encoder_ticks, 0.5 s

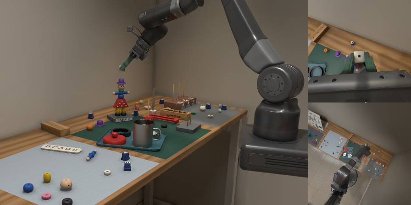R joints 29 46 62 34 44 123, 690 -312 231, 63 10 -77, 16 -99 0, 24. Torso joints 461. Base. Camera 222 1256 458, 20 -95 -23, -98 -21 4
2379,2566,2758,2435,2553,3445,24,461,0,0,2048

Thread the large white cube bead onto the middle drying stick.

2506,2549,2786,2445,2557,3421,22,461,0,0,2048
